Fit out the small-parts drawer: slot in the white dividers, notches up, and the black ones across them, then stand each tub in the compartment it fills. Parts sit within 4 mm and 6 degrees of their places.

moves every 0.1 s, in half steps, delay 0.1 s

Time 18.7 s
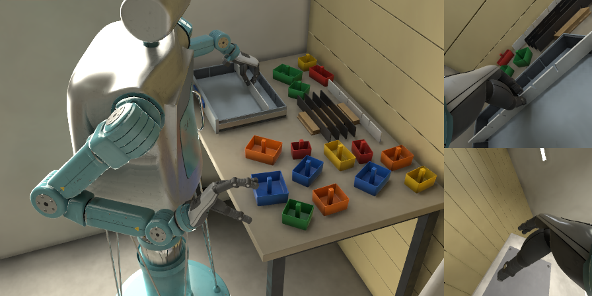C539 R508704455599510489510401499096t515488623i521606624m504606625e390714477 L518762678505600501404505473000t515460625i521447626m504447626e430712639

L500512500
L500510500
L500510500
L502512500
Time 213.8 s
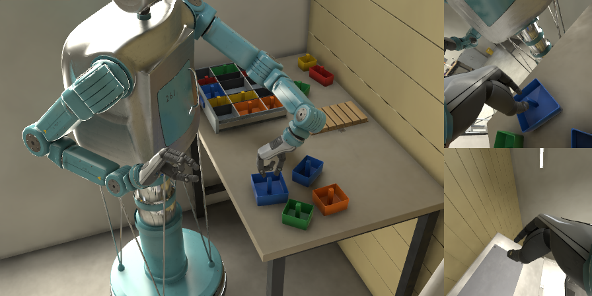C539 R475704482592511461510401495011t515528625i515565626m506543574e368714535 L527756537501600500599499515012t516472624i516435626m506457574e526704602

L498524502498498502500t500497500i500504500
L500528502t499495500i500506500
L500524500i500506500
L500518500t500496500i501507500
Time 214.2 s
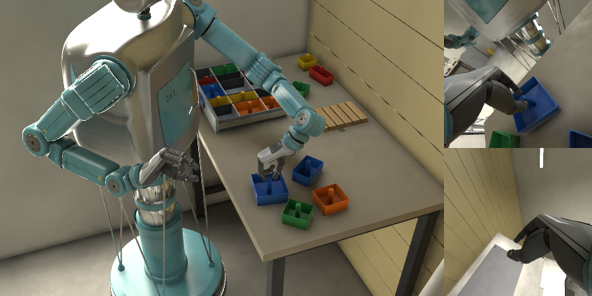C539 R475704482592511462510401495011t515528625i515565626m506543574e368714535 L527760538500600500599500515006t515469624i516439626m506457574e525706602

L500514500t500496500i501507500
Lt500499500i500503499
Lt501496499i501505498
Lt501491497i501509496m500500498
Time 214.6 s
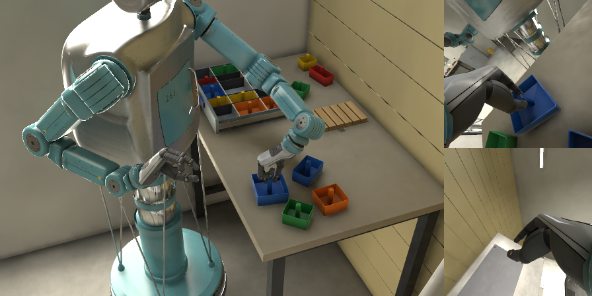C539 R475704482592511462510401495011t515528625i515565626m506543574e368714535 L527762538500600500599500515003t515467625i516442626m506457574e524706601

Lt501489496i502511496m500500497
Lm500500497
Lm500500497e489512496
Lm500500497e476526491
Lm500500497e468530486
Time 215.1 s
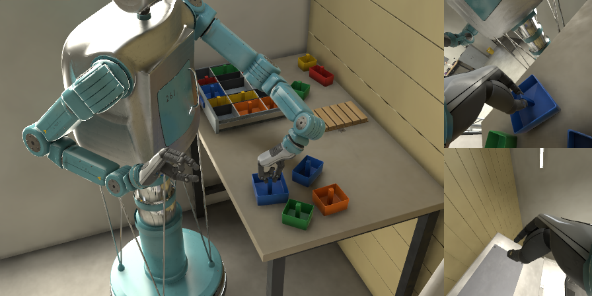C539 R475704482592511462510401495011t515528625i515565626m506543574e368714535 L527762538500600500599500515002t515466624i516443626m506457570e523707601

Le468528485
Lm500500497e467524481
Le467522479
Lm500500497e466520477
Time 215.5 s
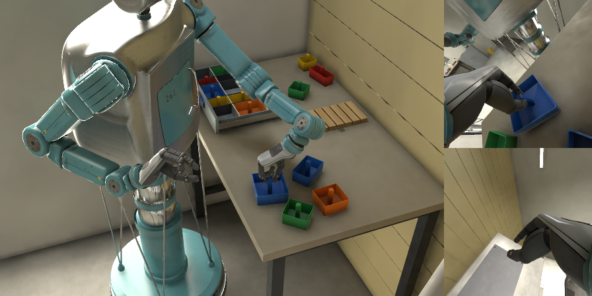C539 R475704482592511462510401495011t515528625i515565626m506543574e368714535 L527762538499600499599501515002t515466624i517443626m506457567e517713598

Le469516478
hold
Lm500499498
hold
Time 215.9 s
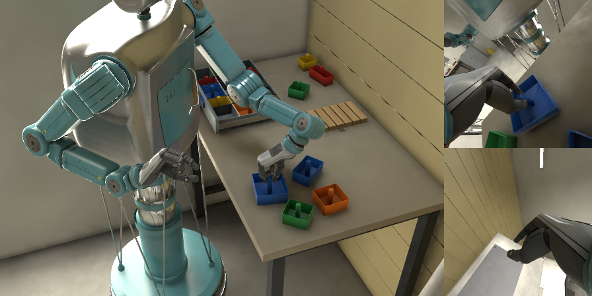C539 R475704482592511461510401495011t515528625i515565626m506543574e368714535 L527762538499600499599501516002t515466624i517443626m506457564e511717594

hold
L500488500
L500472502
L500446502e519490514
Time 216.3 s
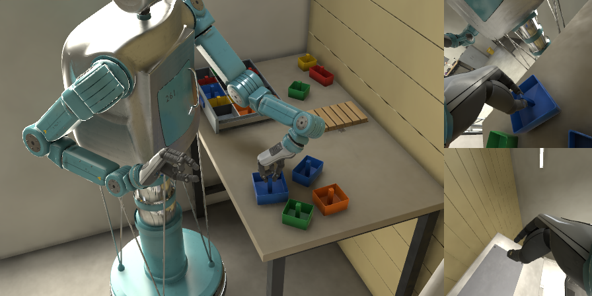C539 R475704482592511462510401495011t515528625i515565626m506543574e368714535 L527761538500600500599500515002t515466624i517443626m506455563e511717594

L500426508500498500500e532484526
L496416528500490500500e536490551
L491420553500480498500e534500579
L486436577498472498500e528506609
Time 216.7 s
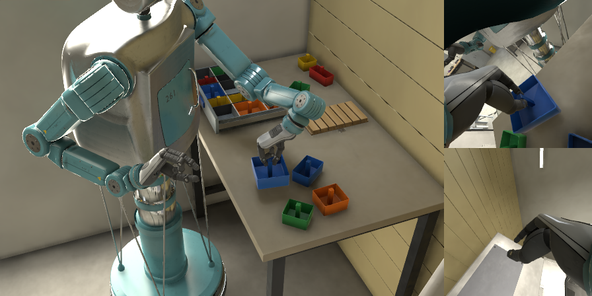C539 R475704482592511462510401495011t515528625i515565626m506543574e368714535 L526745542501600499598499521002t515466624i517443626m506455563e517714600

L483458592498468498500e523502630
L482480602500464500500e506504640
L480494605500462500500
L480500607498462498500t502490497m500499500
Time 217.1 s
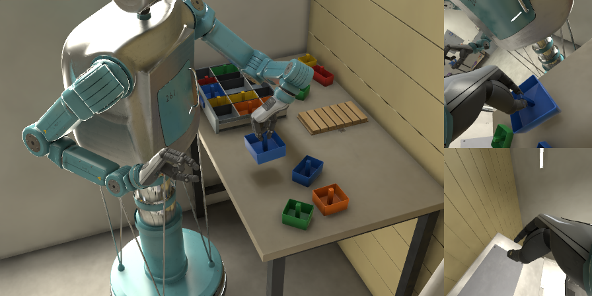C539 R475704482592511462510401495011t515528625i515565626m506543574e368714535 L523737561504600499590497544002t515466624i517443626m506455563e521715625

L480500607500462498500
L482500604500462498500
L482500604500462498500
L482500604502462498500
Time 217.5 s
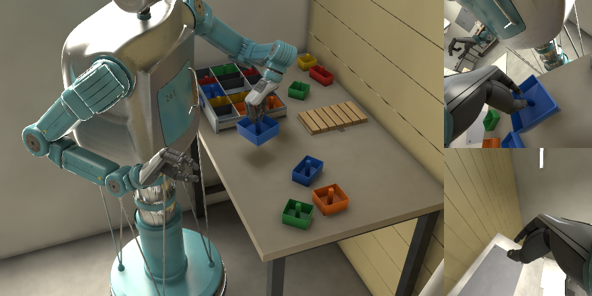C539 R475704482592511462510401496011t515528625i515565626m506543574e368714535 L519737584506600499574496567003t515466624i517443626m506455563e512716653

L482502604502462498500e416448623
L492502602502464498500e409446606
L502500600502466498500e397472572
L504500602502466498500e387492543
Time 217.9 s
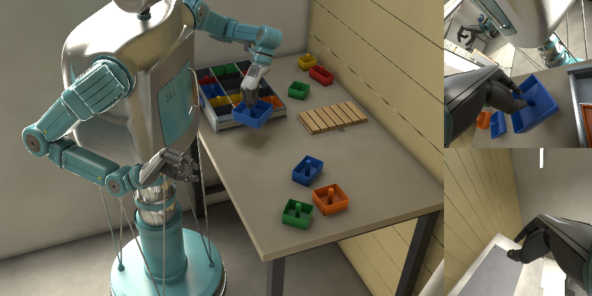C539 R475704482592511462510401496011t515528625i515565626m506543574e368714535 L517737606508600501553495585003t515466624i517443626m506455563e494706680

L500502604502464498500e382492532
L493502606503464497500e381496518
L484502606503464497500
L474502604503464497500
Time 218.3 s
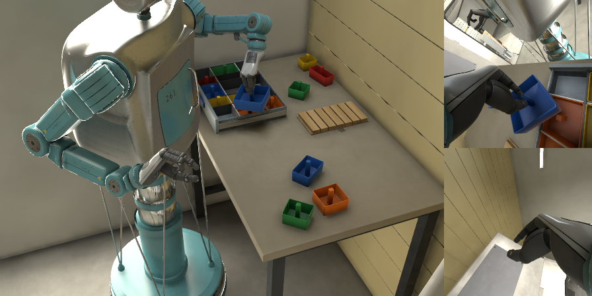C539 R475704482592511462510401496011t515528625i515565626m506543574e368714535 L516737628510599504529494595003t515466624i517443626m506455563e469704687

L466502604505462497500
L461502601506460499500
L461504601504458499500
L467506601504458499500e425506459
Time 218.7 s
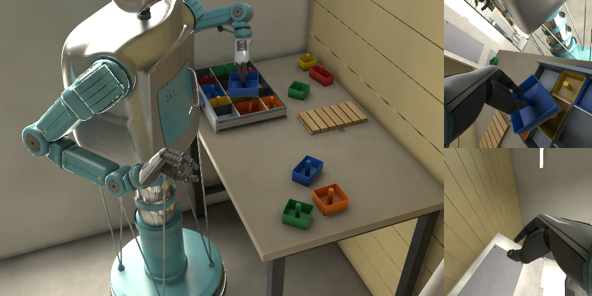C539 R475704482592511462510401495011t515528625i515565626m506543574e368714535 L510737650511599509502491600003t515466624i517443626m506455563e445705683

L475510602504462499500e449510464
L483520592504466499500
L486526577502470500500
L488526550502480500500
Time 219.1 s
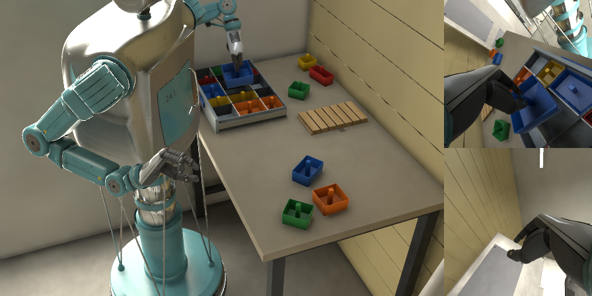C539 R475704482592511462510401495011t515528625i515565626m506543574e368714535 L505740670509599514475489596003t515466624i517443626m506455563e432706676

L493522526502490502500
L498514509
hold
hold
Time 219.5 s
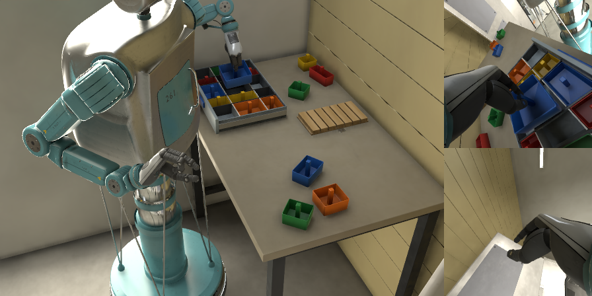C539 R475704482592511462510401495011t515528625i515565626m506543574e368714535 L504743676508599515468488594003t515466624i517443626m506455563e430706674

hold
L500514498499498496500
L499526496499496494500
L500528498
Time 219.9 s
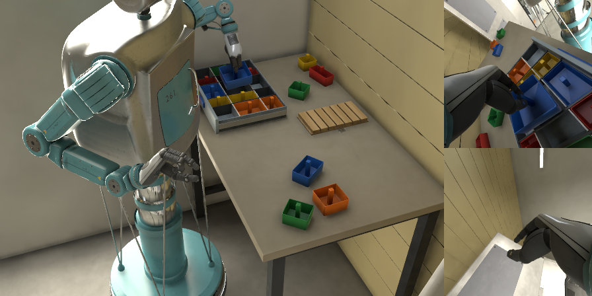C539 R475704482592511462510401495011t515528625i515565626m506543574e368714535 L504745675509599515467489594003t515466624i517443626m506455563e430707673

L500524498
L497514495
L495506489
L496504493498500500500
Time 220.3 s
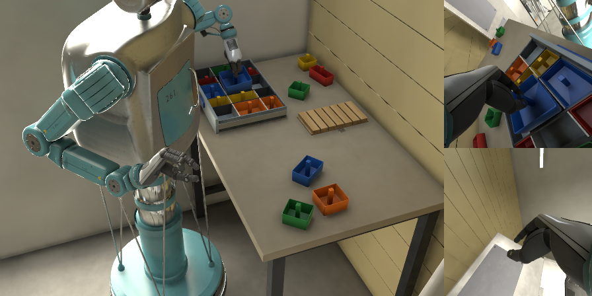C539 R475704482592511461510401495011t515528625i515565626m506543574e368714535 L504750674510598514466490594003t515466624i517443626m506455563e428709671

L500508502493500504500
L504518509487500507500
L507528515483500508500
L507538515483500508500
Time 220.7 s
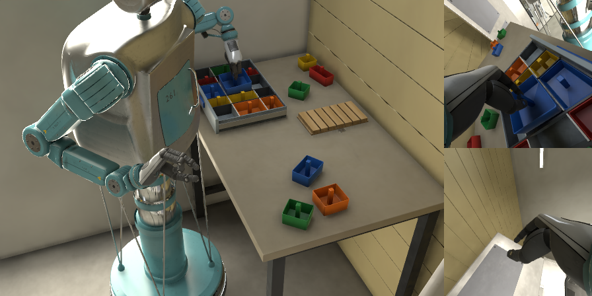C539 R475704482592511462510401495011t515528625i515565626m506543574e368714535 L504753675507599508467495594003t515466624i517443626m506455563e430709671

L506542511487500507500
L504536507493500504500
L501524504
L500512500
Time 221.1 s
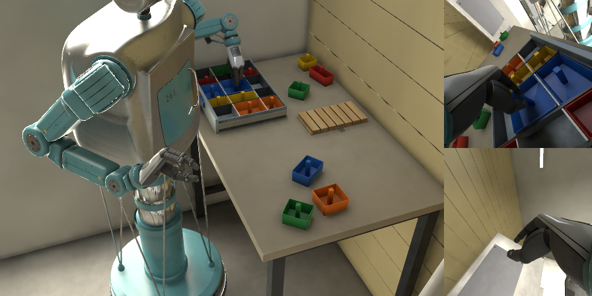C539 R475704482592511462510401495011t515528625i515565626m506543574e368714535 L505761677503600499467501594003t515466624i517443626m506455563e435711673

hold
L500500500
hold
Lt502492498i501507497
Lt501497499i500503499
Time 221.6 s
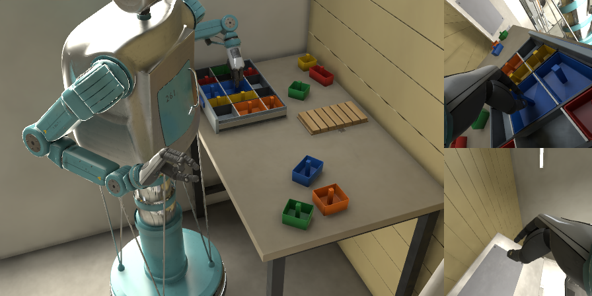C539 R475704482592511462510401495011t515528625i515565626m506543574e368714535 L505761677503600500467501594003t515466624i517443626m506455563e435712673

L500498500t500501500i500499500
Lt500501500i500499500
Lt500502500i500498500
Lt500502500i500498500
Lt500505500i499494500m500501502
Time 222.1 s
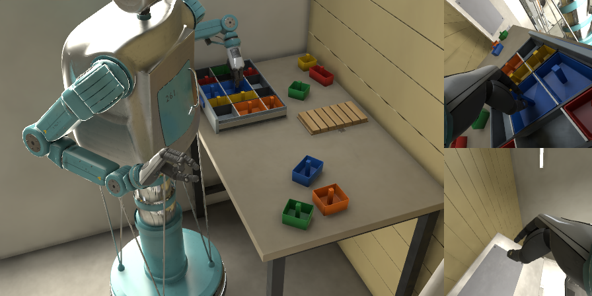C539 R475704482592511462510401495011t515528625i515565626m506543574e368714535 L505761677503600500467501594006t515468624i516441626m506455563e435712673

Lt500504500i499494500m500499504
Lt500501500m500500505
L500490500m500501507
L502478500m500503505
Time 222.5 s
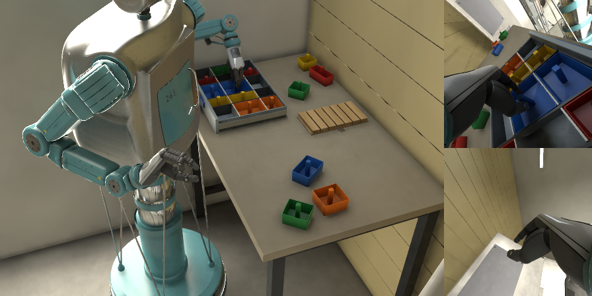C539 R475704482592511461510401495011t515528625i515565626m506543574e368714535 L505761677503600500467501594013t515472624i516435626m506454566e435712673

L516462500498494500500m500500503
L537448500498488502500m500500502
L567454499500478502500m500500502
L594470498500470502500m500500502
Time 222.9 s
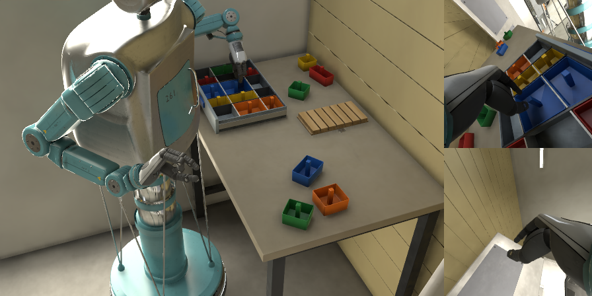C539 R475704482592511462510401495011t515528625i515565626m506543574e368714535 L508754677502600499463501593011t515471624i516434626m506456572e437710675

L606486497500464500500m500500502
L610494498500464500500
L610500498500464500500
L612500498500462500500
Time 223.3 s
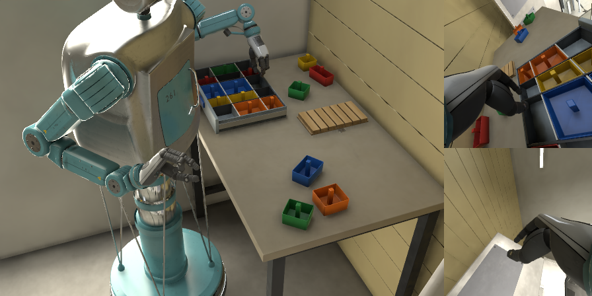C539 R475704482592511462510401495011t515528625i515565626m506543574e368714535 L530749676501600500441500581011t515471624i516434626m507457574e451712679

L612504498500462500500
L610508498500464500500e581508495
L598518499500468500500
L584526498500472500500
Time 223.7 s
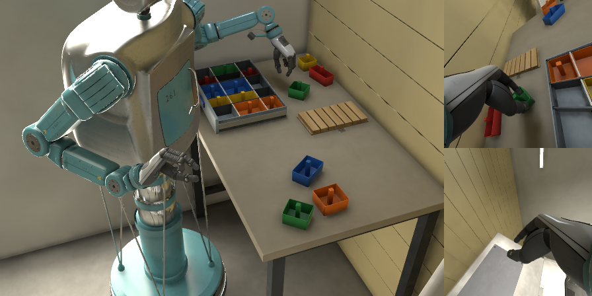C539 R475704482592511462510401495011t515528625i515565626m506543574e368714535 L553750676500600500422500562011t515471624i516434626m507457574e468714680

L555528498500480500500
L526524498502490500500
L508516500
hold
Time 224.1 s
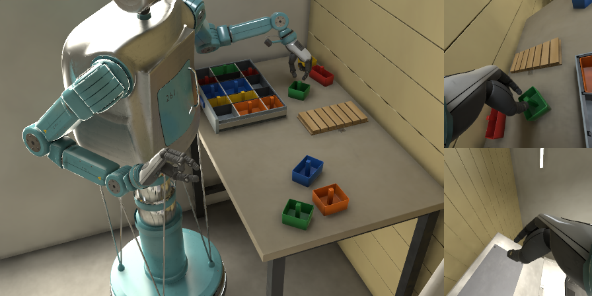C539 R475704482592511462510401495011t515528625i515565626m506543574e368714535 L566755675499600500414499550011t515471624i516434626m507457574e478715678

L500502500500500498500
hold
hold
L500508498
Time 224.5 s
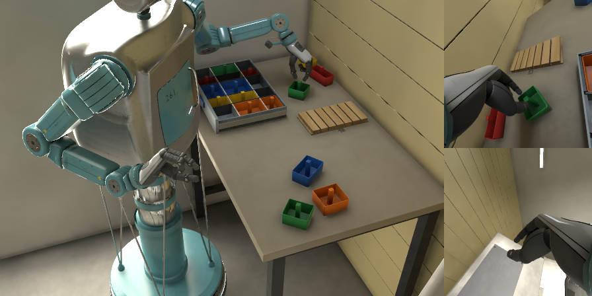C539 R475704482592511462510401495011t515528625i515565626m506543574e368714535 L566756675500600500413500550011t515471624i516434626m507457574e478715678

L499518496500502500500i500503500
L500524498t500496500i500506500
L500524500i500506500
L500520500t500496500i501506499
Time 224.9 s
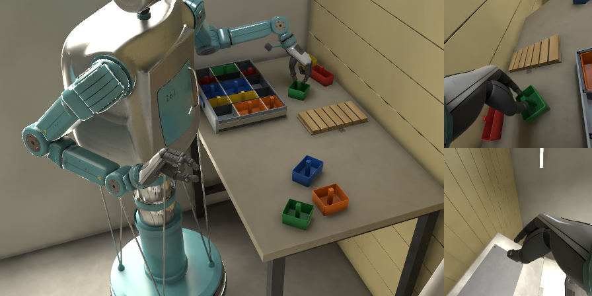C539 R475704482592511462510401495011t515528625i515565626m506543574e368714535 L566759675500600500414500551009t515471624i516437626m507456574e478716677

L502514500t500497500i501506499
L502508500t500497500i501505500
L500504500t500498499i500502499
Lt500493498i500505498m500500497
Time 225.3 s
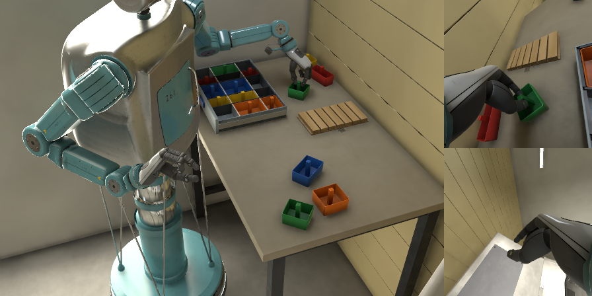C539 R475704482592511462510401495011t515528625i515565626m506543574e368714535 L566762675500600500414500551003t515468625i516443626m507456574e478717676

Lt501490497i501509496
Lm500500497
Lt501490497i502509497m500500497
L500496500m500500497
L500484500m500500497
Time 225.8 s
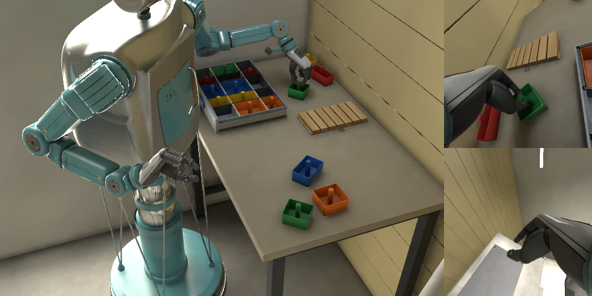C539 R475704482592511462510401495011t515528625i515565626m506543574e368714535 L566762675500600500414500551002t515466624i516443625m507456570e478717676

L500466500m500500497
L498442500500498500500
L491422506500490500500m500500497
L479412517498474502500
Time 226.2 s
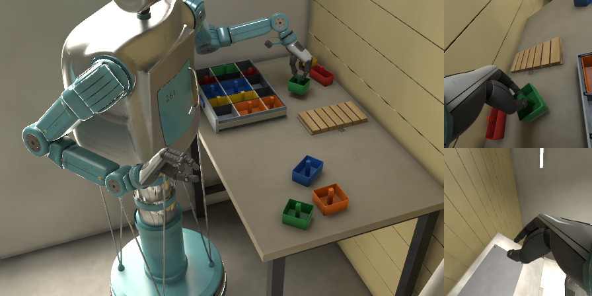C539 R475704482592511462510401495011t515528625i515565626m506543574e368714535 L566753675500600500413500549002t515466624i517443625m507456567e477715678

L467420526497458505500m500500497
L458446532495448505500
L455472537495442505500
L453490539495438505500m500499499
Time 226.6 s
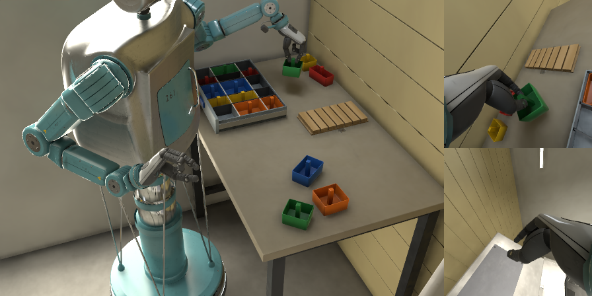C539 R475704482592511462510401495011t515528625i515565626m506543574e368714535 L559739681498600497402498519002t515466624i517443625m507456564e471713680

L453498539495438503500
L451502537495440503500
L451500537495440503500
L453500537493440504500
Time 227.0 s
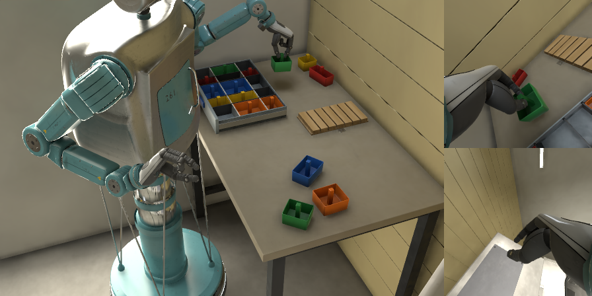C539 R475704482592511461510401495011t515528625i515565626m506543574e368714535 L548738689498600492403496475002t515466624i517443625m507455563e462717676

L453500537492440502500e482522473
L451502537494440501500
L451502537494440501500
L451500537494438499500
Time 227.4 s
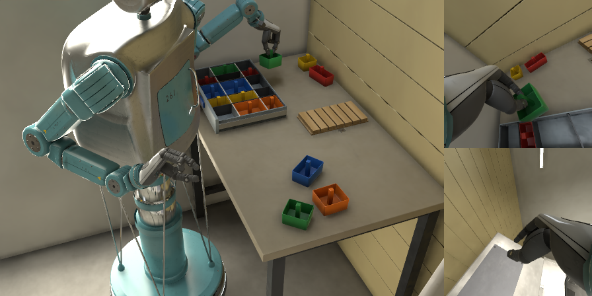C539 R475704482592511461510401495011t515528625i515565626m506543574e368714535 L538738697502599486424493435002t515466624i517443625m507455563e457722671

L451500537494438499500
L451500537494440499500t502491498
L450500535493440497500
L450502535495440497500
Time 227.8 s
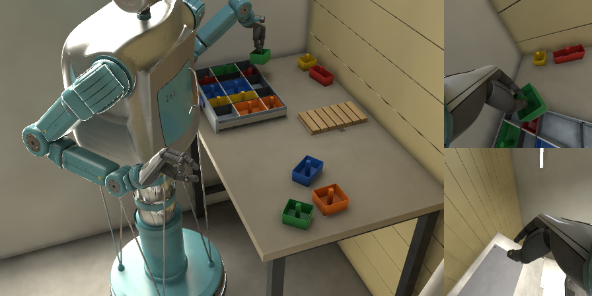C539 R475704482592511461510401495011t515528625i515565626m506543574e368714535 L528738705510598484460489409002t516466624i517443625m507455563e455725666

L450502535495440497500
L450504535495440497500
L454510535497442497500
L458516532499448496500
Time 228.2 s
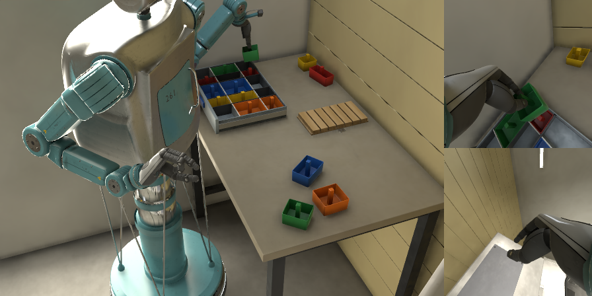C539 R475704482592511462510401495011t515528625i515565626m506543574e368714535 L518739713520597487503486401002t516466624i517443625m507455563e456728662

L466522524499458496500
L478522513500474498500
L491518506500488500500
hold
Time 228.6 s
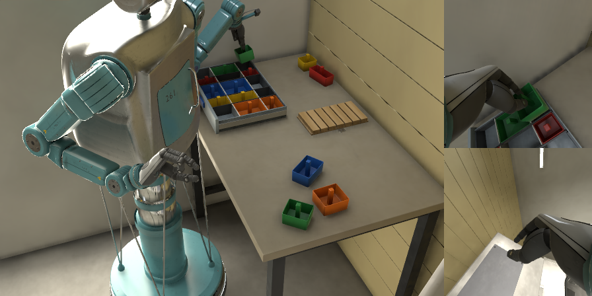C539 R475704482592511462510401495011t515528625i515565626m506543574e368714535 L512743717525596492528485405002t516466624i517443625m507455563e458730658

L500502500
hold
hold
L500512500496500501500
L500524500494498501500
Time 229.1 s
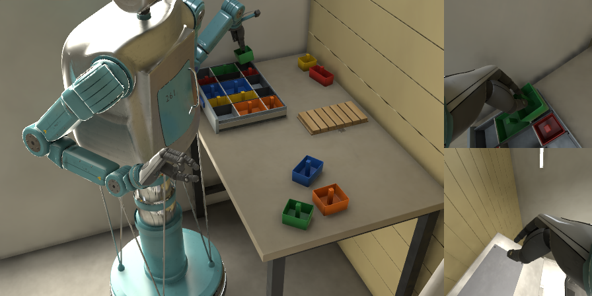C539 R475704482592511462510401495011t515528625i515565626m506543574e368714535 L511744717525596492529485406002t516466624i517443625m507455563e457730657

L500528500e493502495
L500522500
L495514503
L491506506
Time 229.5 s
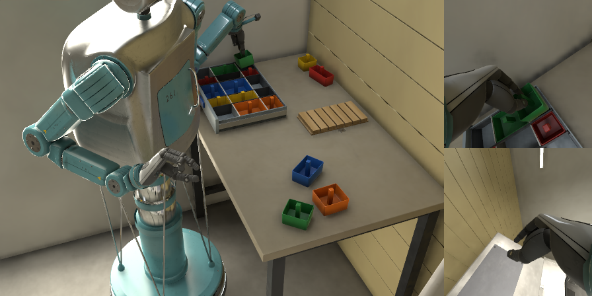C539 R475704482592511462510401495011t515528625i515565626m506543574e368714535 L511749717524596490530482406002t516466624i517443625m507455563e457731656

L495504503501500504500
L504508499505500511500
L515516495507500521500
L523526493508500527500
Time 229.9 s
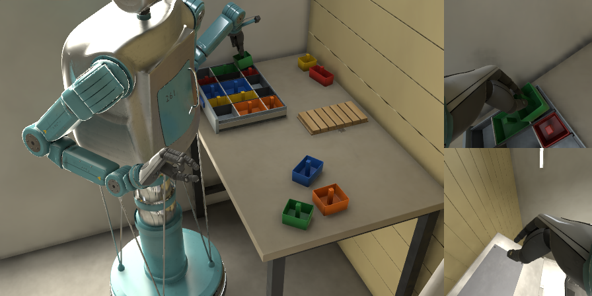C539 R475704482592511462510401495011t515528625i515565626m506543574e368714535 L511751718521597491530485406002t516466624i517443625m507455563e456731657

L523536493510500526500
L517542492509500523500
L511536495505500513500
L503526497
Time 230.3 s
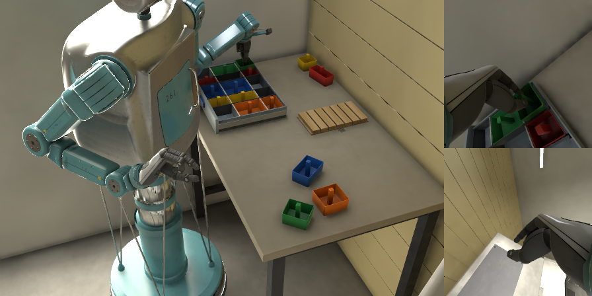C539 R475704482592511462510401495011t515528625i515565626m506543574e368714535 L514758717503600498532497405002t516466624i517443625m507455563e460730658

L500512500
L500504500
Lt502490497
hold
Lt501493498i500507498
L500500500t500498499i500502499
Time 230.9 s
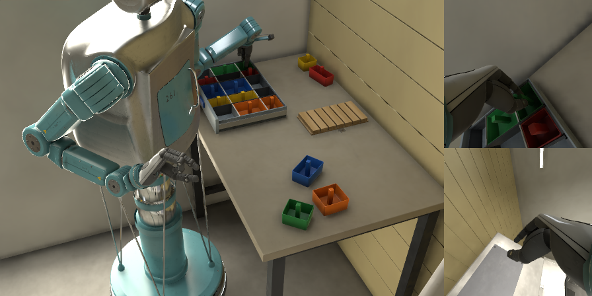C539 R475704482592511462510401495011t515528625i515565626m506543574e368714535 L515761716501600498532498405003t516467624i516443625m507455563e461731657

L500498500t500501500i500499500
Lt500501500
Lt500502500i500498500
Lt500502500i500498500
Lt500504500i500495500m500500502
Lt500503500i499495500
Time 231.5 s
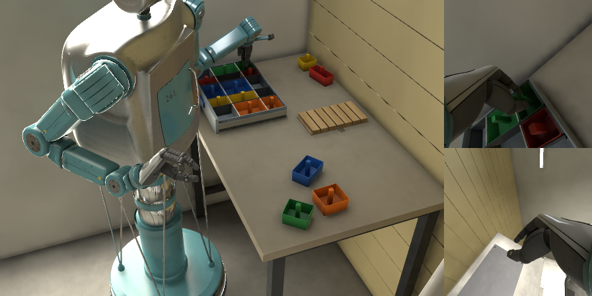C539 R475704482592511462510401495011t515528625i515565626m506543574e368714535 L515761716501600498532498405007t516469624i516440625m507455563e461731658

Lm500501507
L500494500i499498500m500501504
L500484500m499501506
L511466502500508500500m499500505
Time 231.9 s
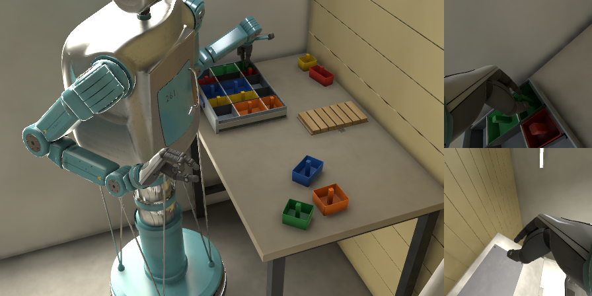C539 R475704482592511462510401495011t515528625i515565626m506543574e368714535 L515760716501600498532498405011t516472624i515435625m507456568e461731658

L530448506500520500500m500500505
L554448511500534502500m500500502e517476541
L579464515500552500500m500500501e521472547
L594482516500562500500m500500501
